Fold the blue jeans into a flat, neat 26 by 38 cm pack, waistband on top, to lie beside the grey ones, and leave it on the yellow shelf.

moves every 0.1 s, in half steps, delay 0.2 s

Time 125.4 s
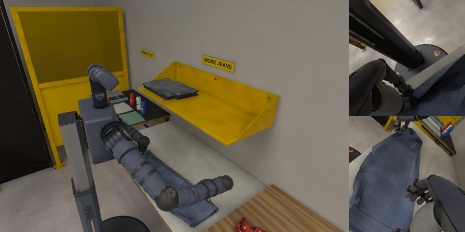C527 R542731467494600507444491583060t515509625i521584625m504584625r487585621l473587609e496670407 L437760557513599510580484558000t516464626i521451625m509450627r487453621l472451609e395699615

hold
hold
Lt502468486i499511495m496509495r500497501l499497500
Lt500487494i500496499m496496498r499489502l498487502
Lt499512499i499481501m497479499r498472502l499475501
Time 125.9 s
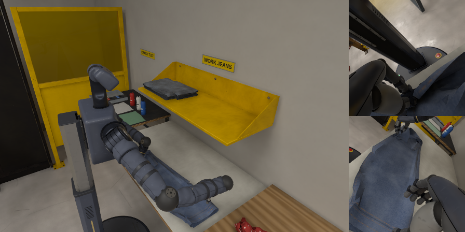C527 R542731467494600507444491583060t515509625i521584625m504584625r487585621l473587609e496670407 L437761557511599508580486558000t516464626i521451625m509450627r487453621l472451609e396699615

Lt500521499i499475499m500478499r499471501l501475500
Lt500525500i499477499r501483498
Lt500513500i500488500m500489500r502494498l502492499
Lt500504500i500497500m500494500
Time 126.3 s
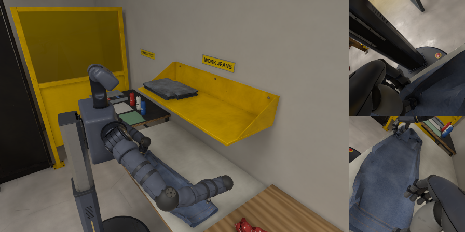C527 R542731467494600507444491583060t515509625i521584625m504584625r487585621l473587609e496670407 L437761557511599508580486558032t515477625i521429626m504430625r486425624l471426610e396699615

Lm500497500
Lt500499500
hold
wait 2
L500492500499500501500
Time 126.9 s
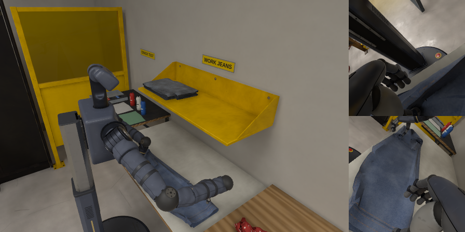C527 R542731467494600507444491583060t515509625i521584625m504584625r487585621l473587609e496670407 L437761558511599508580486558046t515484624i521423625m504423625r488422622l473421610e396699615

L500482500
L500472503497502503500
L500464503497504503500
L502456504497508506500
L503452508496512507500
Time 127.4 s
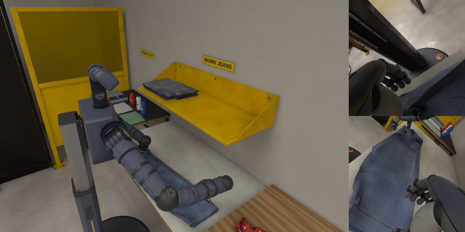C527 R542731467494600507444491583060t515509625i521584625m504584625r487585621l473587609e496670407 L437756558510599507581488558046t515484624i521423625m504423625r488422622l473421610e397697616

L508456521495520509500
L511464535496528510500e535472518
L513472545496530510500e542458528
L513478550496528510500e542446534
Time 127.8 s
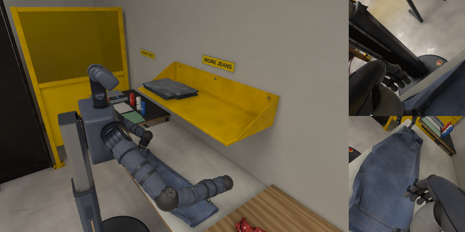C527 R542731467494600507444491583060t515509625i521584625m504584625r487585621l473587609e496670407 L438748560506600503586493550046t515484624i521423625m504423625r488422622l473421610e400695618

L516482553498526509500e540444534
L518486555498526509500e538446527
L518490555498528509500e535450521
L518494555498530509500e533456514
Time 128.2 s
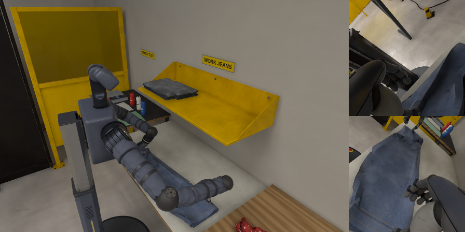C527 R542731467494600507444491583060t515509625i521584625m504584625r487585621l473587609e496670407 L441742570499600500595501530046t515484624i521423625m504423625r488422622l473421610e409685625

L518498555499532510500e533462509
L516502553500534508500e536464506
L516504548500530506500e531466504
L514504538500524506500e528470502
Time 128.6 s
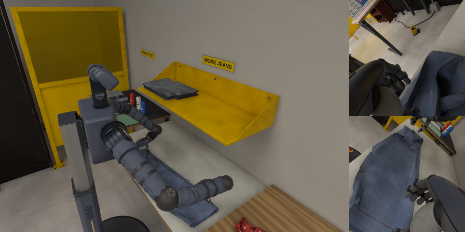C527 R542731467494600507444491583060t515509625i521584625m504584625r487585621l473587609e496669407 L444741582492600499599508508046t515484624i521423625m504423625r488422622l473421610e416675628

L510504528502518504500e524474500
L506504520500512503500e517484499
L503502511501506501500
hold
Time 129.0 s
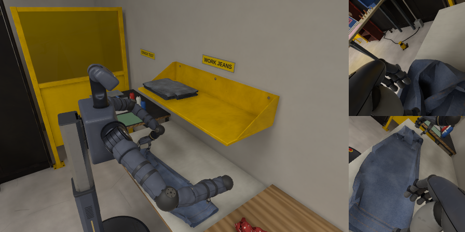C527 R542731467494600507444491583060t515509625i521584625m504584625r487585621l473587609e496670407 L447742591488599501599512488046t515484624i521423625m504423625r488422622l473421610e423668629

hold
hold
R489500509t500505500i500495500m500495500r500495500l500495500
R478502518500502500500
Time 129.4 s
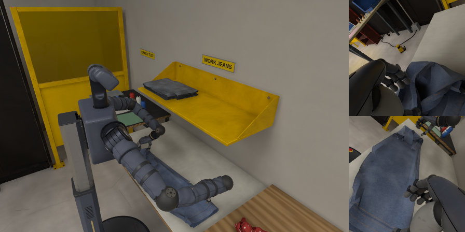C527 R542731467494600507444491583060t515509625i521584625m504584625r487585621l473587609e496670407 L448742592488599502598512487046t515484624i521423625m504423625r488422622l473421610e423667629

R466506528501504501500t500505500i500495500m500495500r500495500l500496500
R456506538501506501500t500504500i500497500m500496500r500497500l500497500
R444508549503508500500t500505500i500497500m500498500
R434510556503508500500t500502500i500499500
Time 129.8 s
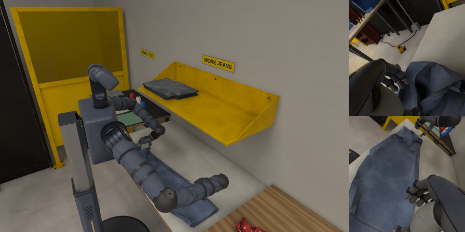C527 R536732472494600508446490584050t515514625i521579625m504579625r487579621l473582609e494670406 L448742592488599502598512487046t515484624i521423625m504423625r488422622l473421610e423667629

R429512559501508501500t500505499i500497499m500498499
R429512562501508501500t500499500i499500500m500499500
R430510561503508500500i500501500
R430510561504508501500m500501500
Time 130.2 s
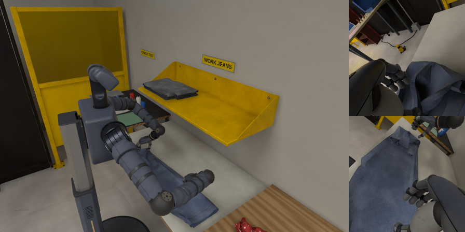C527 R521735486494599509452490587042t516519624i521576625m504576625r487578621l473580609e490671403 L448742592488599502598512487046t515484624i521423625m504423626r488422622l473421610e423667629

R430510561504508501500
R430512561503508500500
R429512559503508500500e498522514
R429510562501508501500e499526518
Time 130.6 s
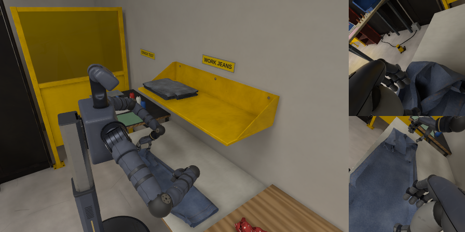C527 R507737498495599511457488589046t515517625i521577625m504577625r487578621l473580609e489674404 L448742592488599502598512487046t515484624i521423625m504423625r488422622l473421610e423667629

R430510561503508500500
R430512561504508501500
R430512561504508501500
R430510561501508501500
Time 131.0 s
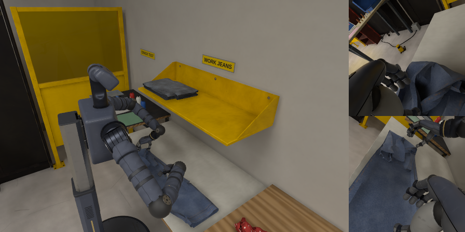C527 R492739511495599513462486592046t515517625i521577625m504577625r487578621l473580609e489680408 L448742592488599502598512487046t515484624i521423625m504423625r488422622l473421610e423667629

R429510559501510501500
R430510561503510500500
R430510561503508500500
R432510559503508500500
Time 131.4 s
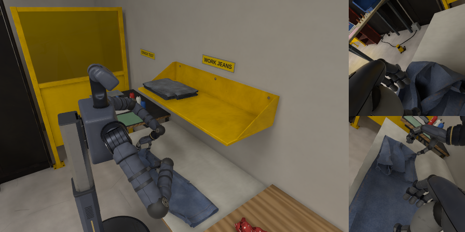C527 R477742524495599514469485594046t515517625i521577625m504577625r487578621l473580609e486691416 L448742592488599502598512487046t515484624i521423625m504423625r488422622l473421610e423667629

R438510552503506500500
R449508543501506501500
R463506531500504500500
R474504522501502499500
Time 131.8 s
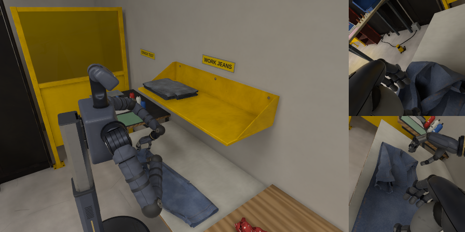C527 R463744536495599516473483595046t515517625i521577625m504577625r487578621l473580609e478703426 L448742592488599502598512487046t515484624i521423625m504423625r488422622l473421610e423667629

R486502512501502499500
hold
hold
hold
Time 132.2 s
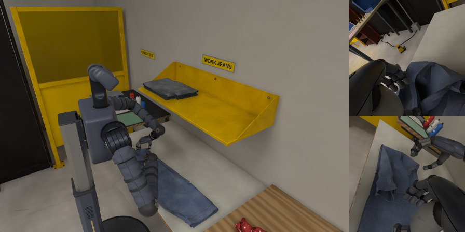C527 R458745541496599517476483595046t515517625i521577625m504577625r487578621l473580609e473708431 L448742592488599502598512487046t515484624i521423625m504423625r488422622l473421610e423667629

R500502500503498503500t500505500i500495500m500496500r500495500l500496500 L497502500
R499504501507496504500 L496504502499502499500e503490503
R497508503512492505500m500496500l500496500 L493508505e503486506
R497512503514488505500t500506499i500498500m500499500r500498500 L495510506500500497500e500488506
R496514507517486508500t499501500m500499500 L490512507500500497500
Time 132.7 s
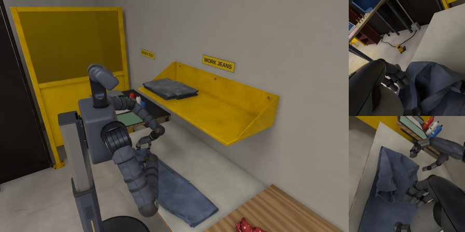C527 R458745541494598519474480595039t515520625i521574625m504574625r487574621l473577609e474708430 L447743592488599502598512486046t515484624i521423625m504423625r488422622l473421610e423667629

R493516510520486511500t500504499i500498500l500499500 L489514509500502497500
R492518512523486510500t500498500i500500501 L488518508498502496500
R491518513525484512500t500498500i500501500 L489518506
R492520514523484510500i500501500 L492518506500500497500
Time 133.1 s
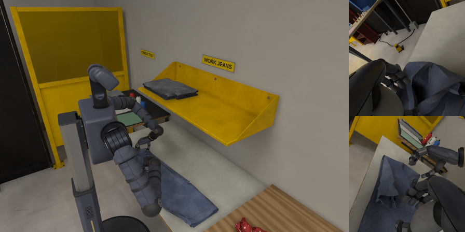C527 R457748543486594530467467588034t515523624i521571625m504573625r487572621l473575609e478705429 L445745594490599502598510486046t515484624i521423625m504423625r488422622l473421610e422665630

R494520516523486510500 L496520504500502497500
R489520517523484510500 L499522501500502497500
R485520519523484510500 L499522499500500497500
R485520522523486510500 L497522500
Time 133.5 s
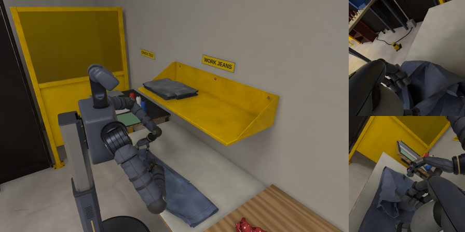C527 R455752546475586544461450577036t515522624i521572625m504572625r487572621l473575609e482703432 L444750595492600501599508485046t515484624i521423625m504423625r488422622l473421610e420667631

R484520523520488511500 L499522501
R484518526517490511500 L501520501
R483514528513490509500 L500520500
R480508528507494504500 L500522500499500499500
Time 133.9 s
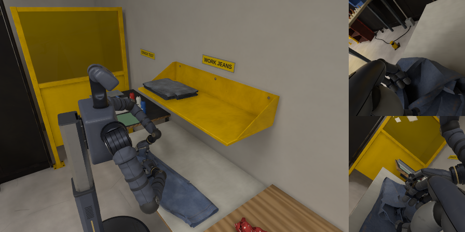C527 R451756552462575555458433562036t515522624i521572625m504572625r487572621l473575609e471712440 L443755595493600501599507485046t515484624i521423625m504423626r488422622l473421610e420669629

R478502529 L499522499
R480502525 L500518500
R484502520 L500514500501500499500
R488500516 L500512500
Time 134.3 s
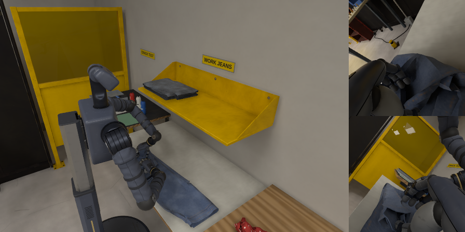C527 R446758558458571557458429557036t515522624i521572625m504572625r487572621l473575609e468715447 L443760595494600500599506485046t515484624i521423625m504423625r488422622l473421610e420672628

R490498510 L500508500
R495500506 L499504499
hold
R500500500
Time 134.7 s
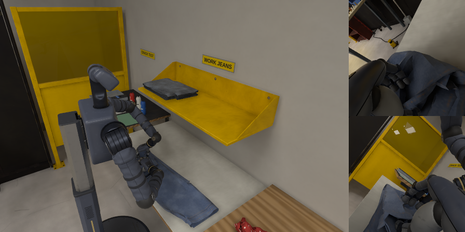C527 R444758561458571557458429557036t515522624i521572625m504572625r487572621l473575609e467715449 L444762595495600501599506485046t515484624i521423625m504423625r488422622l473421610e421672628

hold
Rt500504500i500496500m500496500r500496500l500497500 Lt500496500i500504500m500505500r500504500l500502499
Ri500495500r500495500l500496500 L501500501t500495500r500505500
R499500501t500504500i500495500m500496500r500495500l500496500 Li500505500m500505500r500505500l500503500
R497500503t500504500i500495500m500496500r500495500l500495500 Lt499496500i500504500m500505500r500505500l500505500
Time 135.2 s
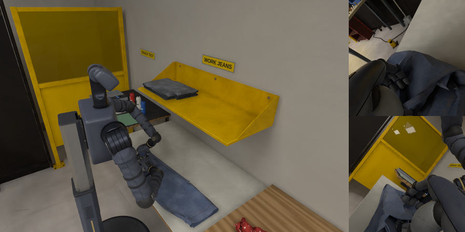C527 R444758562458571557458429557032t515524624i521570625m504570625r487570621l473573609e467716449 L443762595495600501599506485042t516482624i521425625m504425626r488424622l473422609e421673628

Ri500495500m500496500r500495500l500495500 L503500500t499496500i500504500m500505500r500505500l500505500
R499500501t500504500i500495500m500496500r500495500l500495500 Lt500496500i500504500m500505500r500506500l500505500
R499500501t500504500i500495500m500496500r500495500l500495500 Lt500496500i500504500m500505500r500506500l500505500
Rt500504500i500495500m500496500r500495500l500495500 L500502500t500495500i500504500m500505500r500506500l500505500
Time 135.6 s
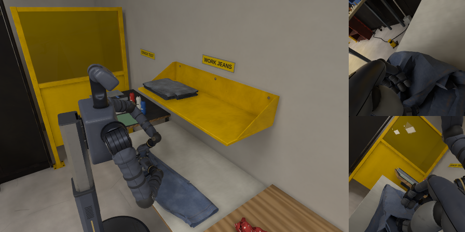C527 R444758562458571557458429557023t515528624i521564626m504566625r487565621l473568609e467716449 L444762595495600501599506485033t515478624i521430625m504431626r488430622l473427609e421673628

Rt500504500i500494500m500496500r500495500l500494500 Lt500495500i500504500m500506500r500506500l500505500
Rt500504500i500494500m500496500r500495500l500494500 Lt500495500i500504500m500506500r500506500l500505500
Rt500504500i500494500m500496500r500495500l500494500 Lt500495500i500504500m499506500r500506500l500505500
Rt500504500i500494499m500496500r500495500l500494500 Lt500495500i500505500m499506500r500506500l500505500
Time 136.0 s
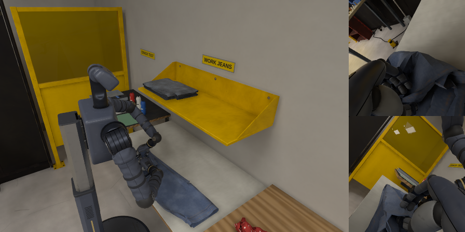C527 R443758562458571557458429557011t515533624i521557626m504560625r487557622l472560609e467716450 L444762595495600501599506485020t515472625i521435625m505438626r488438622l473434609e421673628

Rt499504500i500494499m500495500r500495500l500494500 Lt500495500i500505500m500506500r500506500l500505500
Rt499504500i500495499m500495500r500495500l500494500 Lt500495500i500505500m500506499r500506499l500505500
Rt500505500i500495499m500495500r500495500 Lt500494500i500505500m500506499r500506499l500505500
Rt500506500m500495500 Lt500494500i500505500m500506500r500506500l500505500
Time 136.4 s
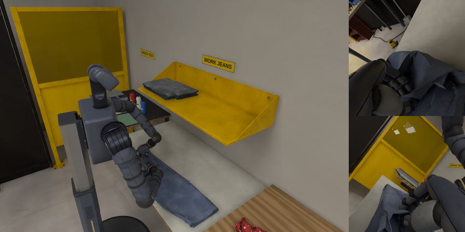C527 R443758562458571557458429557002t515536624i521551625m504556625r487552622l472553610e467716450 L444762595495600501599506485010t515467625i521440625m504445626r487444622l472439609e421673628

Rt500508500m500495500 Lt500494500i500505500m500505500r500505500l500505500
Rt500509499m500495500 Lt500493500i500506500l500505500
Rt501511497i499494498m500498499 Lt500491499i500507499l500505500
Rt503524491i498487495m500493496 Lt500495498i500508498
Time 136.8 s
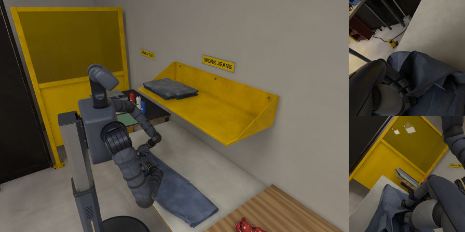C527 R443758562458571557458429557000t514538626i522550626m504550626r487547622l472549610e467716450 L444762595495600501599506485001t515464626i521445626m503450627r487451622l472447609e421673628

Rt504535485i497482492m501490495 Lt502482494i499510497m501507497
Rt505537484i497481491m501489495 Lt503471488i498514494m501510495
Lt504462483i498518492m502511494
Lm502511494
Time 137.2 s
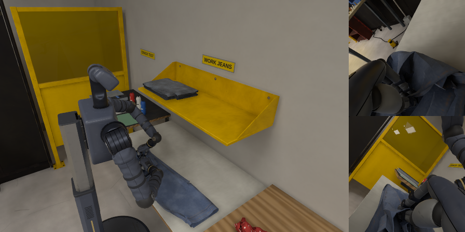C527 R443758562458571557458429557000t514540626i522550626m504549626r487547622l472549610e467716450 L444762595495600501599506485000t515464626i522448626m503450627r487452622l472451609e421673628

hold
hold
R500496500 L501496499500498500500
R499494499 L503492500499496499500
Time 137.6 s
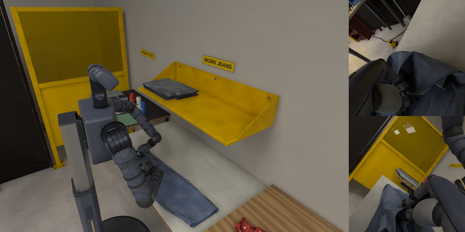C527 R443758562458571557458429557000t514542626i521551626m503549626r487547622l472549610e467716450 L444762595495600501599506485000t515462626i519447626m506450627r487452622l472451609e421673628

R499492499 L504488501500494497500
R498490496e510494495 L507486501501492499500
R498488496 L509482502501488499500
R500486494 L511480502500486497500
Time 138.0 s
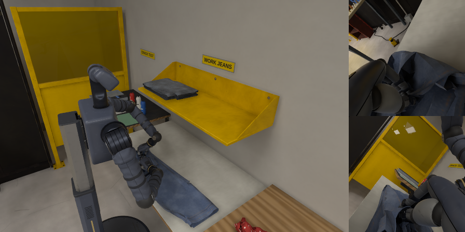C527 R443757562458571557458429557000t514542626i521551626m503549626r487547622l472549610e467715449 L445761595495600500599505487000t515462626i519447626m505450627r487452622l472451609e420672628

R497486494 L511478502498486496500
R497486494 L512478505500484497500
R495486493 L513482507500480497500
R497490492 L516486509498478496500
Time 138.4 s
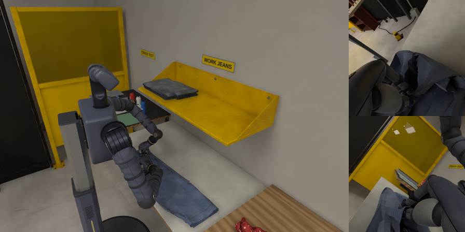C527 R443754561458571557458429557000t514542626i521551626m503549626r487547622l472549610e469714447 L447757596497600500600503497000t515462626i519447626m505450627r487452622l472451609e419670630

R497494492 L516492509500478494500
R495498493 L515496511503478494500
R495500493 L513500509504476493500
R495500493 L515500511502476491500
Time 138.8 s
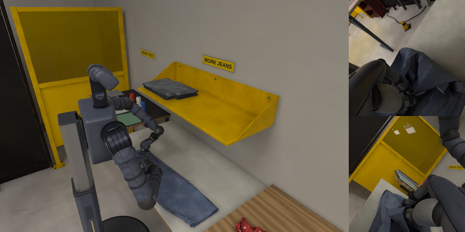C527 R442752559458571557458429557000t514542626i521551626m503549626r487547622l472549610e470714445 L450754598500600500599500512000t515462626i519447626m505450627r487452622l472451609e417668631

R495500493 L516500512502476491500
R494500492 L516498512502476491500
R494500492 L516500512501476493500
R494500492 L516500515501478493500
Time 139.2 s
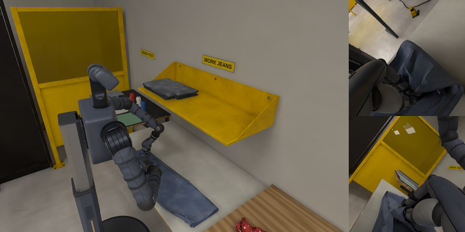C527 R441752558458571557458429557000t514542626i521551626m503549626r487547622l472549610e469714444 L453754600506600503595494530000t515462626i519447626m505450627r487453622l472451609e414668632

R495500493 L516500515503480494500
R494500495 L513500512503482494500
R494498495 L509500508501486496500
L506500508503492497500
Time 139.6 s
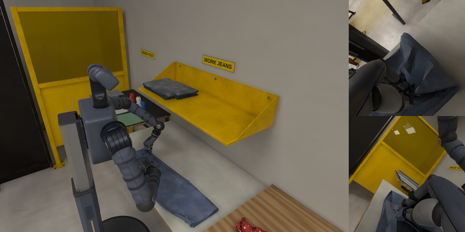C527 R440752557458571557458429557000t514542626i521551626m503549626r487547622l472549610e468714442 L457754603510599505588489545000t515462626i519447626m505450627r487453622l472451609e412667633

L503500506501496499500
hold
hold
L503500503501500499500
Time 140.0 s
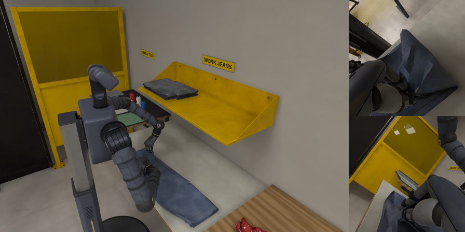C527 R439752556459571557458429557000t513542626i521551626m503549626r487547622l472549610e468714442 L458754604511599507585487551000t515462626i519447626m505449627r487452622l472451609e411667634

hold
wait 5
R497502497 L500500503
R497506497 L500504503
R497510497497500500500 L499510501
